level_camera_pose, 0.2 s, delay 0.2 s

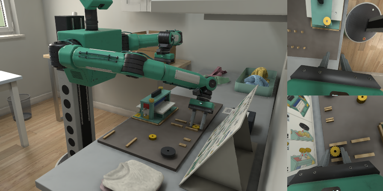R 254 517 960, -26 87 -42, -85 0 52, 37. L 122 361 1331, -1 100 0, -81 -1 58, 36. Base. Camera 546, 0 36 93, 100 -1 0
R563629490474587458415500552037 L530590583499600500419499558036 B500500500

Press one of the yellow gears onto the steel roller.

R563629490474587457415500552000 L531590583
